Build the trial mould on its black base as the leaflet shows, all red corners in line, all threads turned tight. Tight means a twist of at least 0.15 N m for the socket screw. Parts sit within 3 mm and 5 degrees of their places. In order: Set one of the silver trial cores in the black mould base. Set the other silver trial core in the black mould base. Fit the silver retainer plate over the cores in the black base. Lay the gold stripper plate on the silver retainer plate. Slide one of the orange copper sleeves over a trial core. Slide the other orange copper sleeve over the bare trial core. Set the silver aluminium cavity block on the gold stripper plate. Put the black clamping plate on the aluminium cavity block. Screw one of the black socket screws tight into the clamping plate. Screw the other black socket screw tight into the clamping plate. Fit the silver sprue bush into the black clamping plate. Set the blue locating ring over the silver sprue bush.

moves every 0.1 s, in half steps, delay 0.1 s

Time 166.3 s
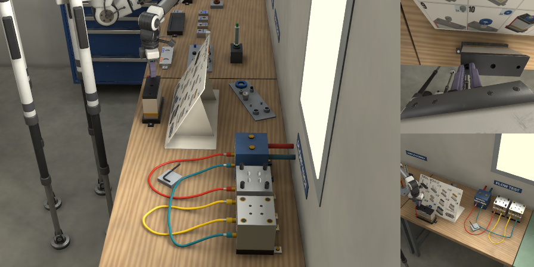C537 R445775720500600501512501401012e477710804

R501500498500614500500
R501500498500612500500
R501500498499612502500
R499500497497614501500e506538497
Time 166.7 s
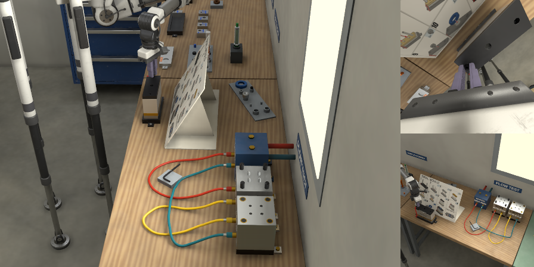C537 R445775721500600501435501424012e479717803

R499500497498614499500
R499500497498614499500
R499500497499614502500
R499500497499614502500e504536493
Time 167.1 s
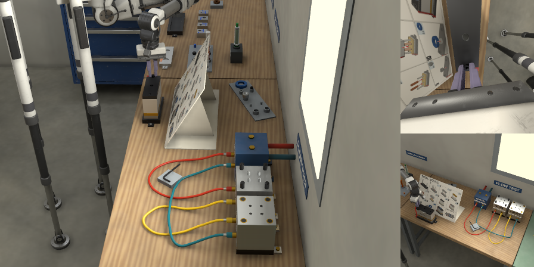C537 R445775721500600500400500496012e480723802

R499500497500614500500
R497500496500614500500
R497500496499614502500e499492502
R497500496499612502500
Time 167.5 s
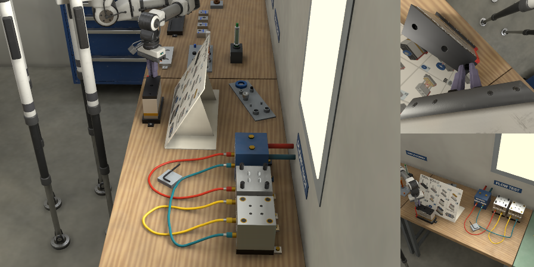C537 R445775721500600501430499571012e481729801

R497500496499612502500
R497500496499614502500
R496500498499614502500e500500500
R496500498499614502500e498480504
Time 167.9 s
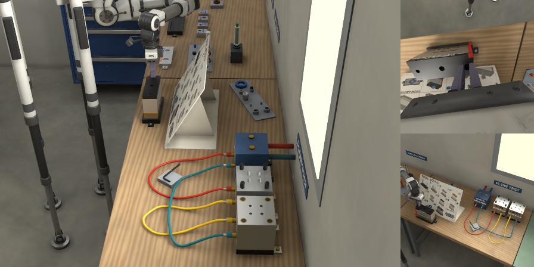C537 R445775720500600501505499600012e481730801

R498500499500614500500
R498500499500614500500
R498500499499614502500e499504497
R498500499499614502500e497486501
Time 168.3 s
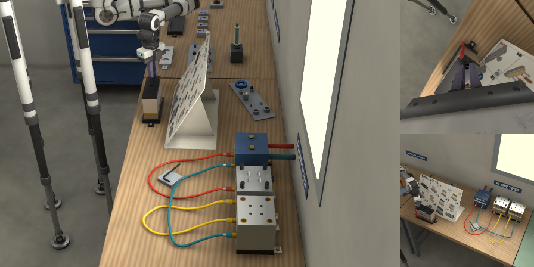C537 R445775720500600500577500564012e481730801

R498500499500614500500
R498500499500606500500
R498500499500568500500
hold
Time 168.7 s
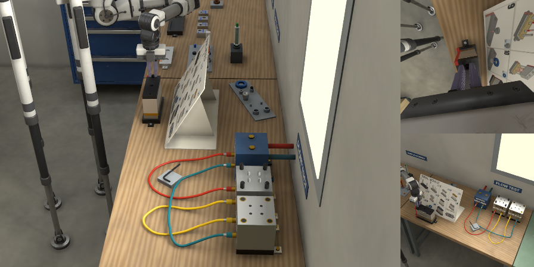C537 R445775720500600501599501489012e481730801

hold
hold
R498500499500500500510
R498500499500500500509
hold
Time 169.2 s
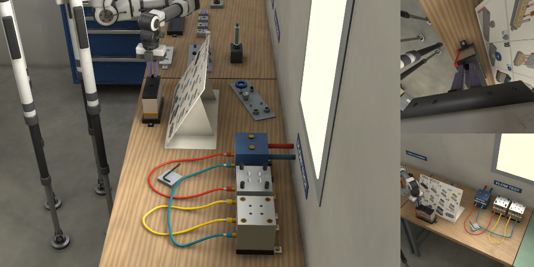C537 R445775720500600501597500477012e481730801

hold
hold
hold
R502500501500474500500
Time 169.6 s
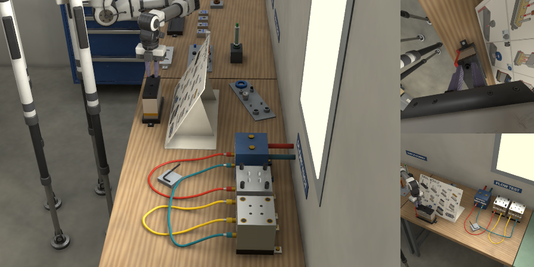C537 R445775720500600501597500477021e481730801

R502500501500432500500
R500500500500400500500
R500500500500388500500
R500500500500386500500
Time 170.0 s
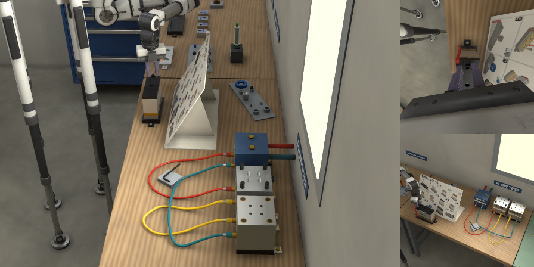C537 R445775720500600501596500529021e481727801

R500500500500386500500
R500500500500386500500
R500500500500386500500
R500500500500386500500
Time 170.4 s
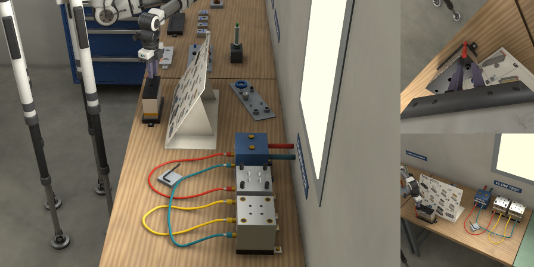C537 R445775720500600501543500590021e480721802

R500500500500388500500
R500500500500388500500e494474503
R500500500498386499500
R500500500498386499500
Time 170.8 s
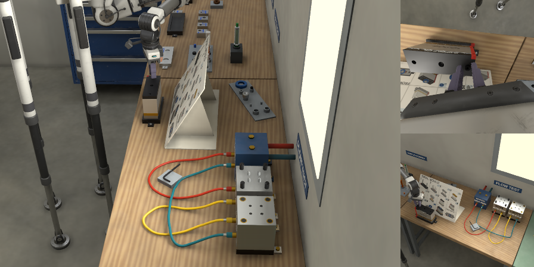C537 R445775720499600501463499593021e479714803

R500498500500386500500
R500500500500386500500
R500500500500386500500e495480502
R500500500500388500500e503504504
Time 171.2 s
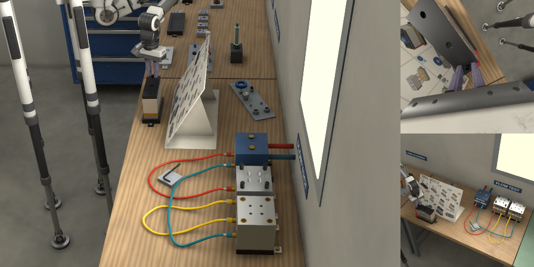C537 R445775720500600500406500535021e476707803

R500500500500388500500
R500500500500386500500e502506501
R500498500500386500500e502504501
R500500500500386500500e502502501
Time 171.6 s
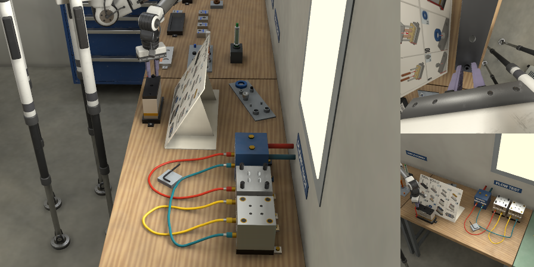C537 R445775720500600501411500455021e476706804

R500500500500386500500e500502500
R498502499500388500500
R500500500500388500500e500502500
R500498500500386500500e502504501
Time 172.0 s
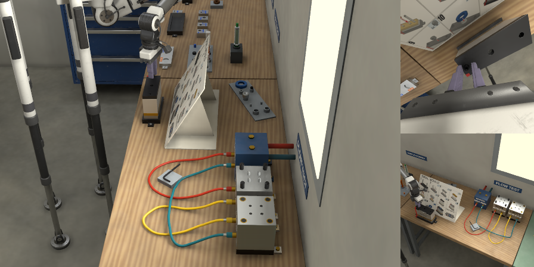C537 R445775720499600501472500404021e476706804

R500500500500386500500
R500500500500386500500e498496499
R500500500501386498500e501502498
R500502500500412500500
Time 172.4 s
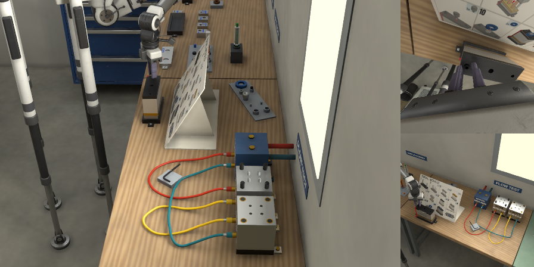C537 R444775720499600500552500415021e476705804

R500500500500456500500
hold
hold
hold
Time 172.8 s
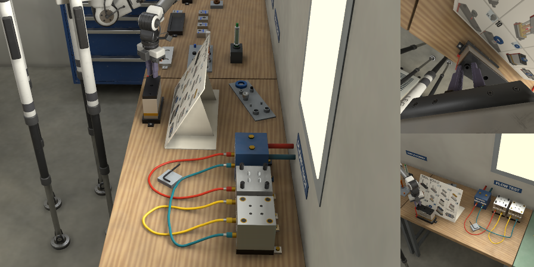C537 R445775720500600500575501434021e475704804

R500500500500500500479
hold
hold
hold
hold
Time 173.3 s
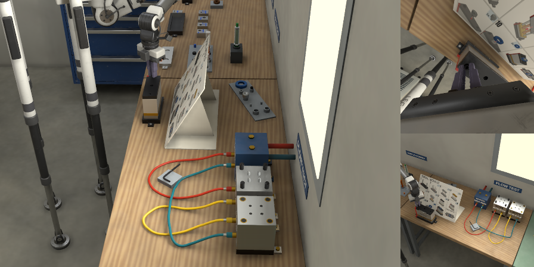C537 R444775720500600500575501434011e475704804

hold
R500500500500524500500
R500502500500568500500
R500502500500602500500e513538500
R502502501500612500500
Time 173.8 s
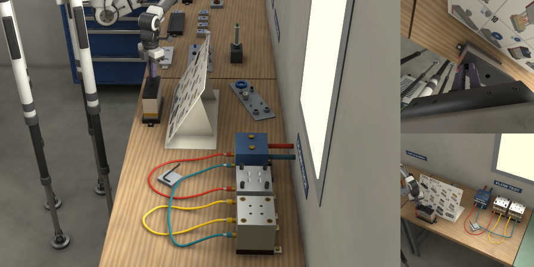C537 R444775720500600500559501419010e476706804

R503502499500614500500
R503502499500614500500e511540497
R503502499500614500500
R501502498500614500500
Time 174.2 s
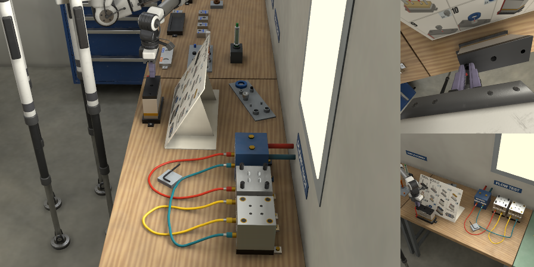C537 R444775720499600501481501402010e478714803

R502502496498614499500
R502502496498614499500e506536497
R502502496500614500500
R502502496500614500500
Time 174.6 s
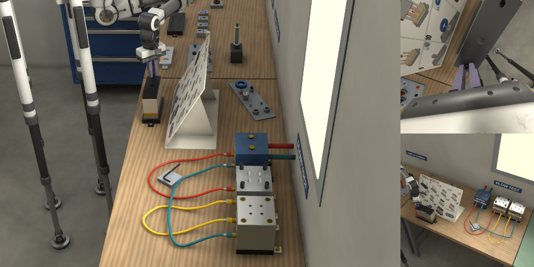C537 R445775721500600501415500448010e480721803

R500502496497614501500
R500502496497614501500e504532497
R500502496499614502500
R498502495499614502500
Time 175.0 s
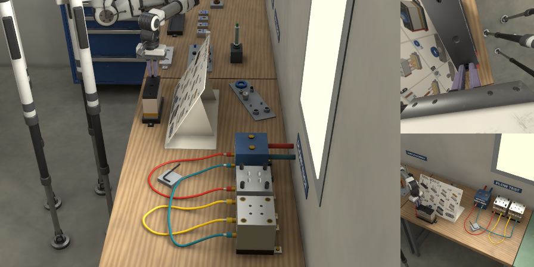C537 R445775721500600501404500527010e481727802

R497502496499614502500e500500500
R497502496497614501500e498490504
R497502496499614502500
R497502496499614502500
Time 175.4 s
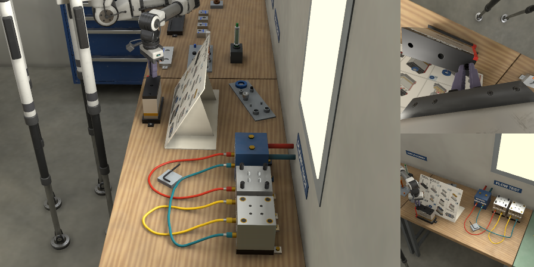C537 R445775721500600501455499589010e481728802

R496502498499616502500e501512498
R496502498499616502500e499492502
R496502498499614502500
R496502498499614502500
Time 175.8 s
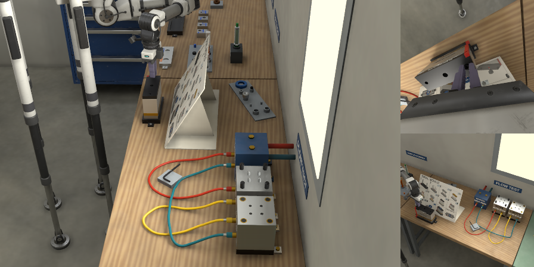C537 R445775720500600500536500593010e481729802

R496502498500614500500e501504498
R497502501500614500500e498484504
R497502501500614500500
R497502501502614501500
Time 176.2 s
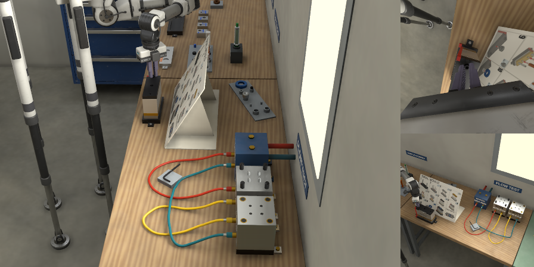C537 R445775720500600500593500537010e481729802

R499502502502590501500
R500502500500546500500
hold
hold
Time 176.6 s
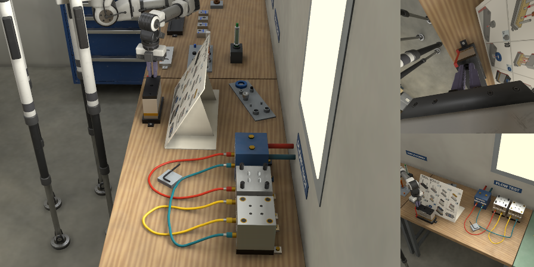C537 R445775720500600500597500477010e481731801

R500502500500500500511
hold
hold
hold
hold
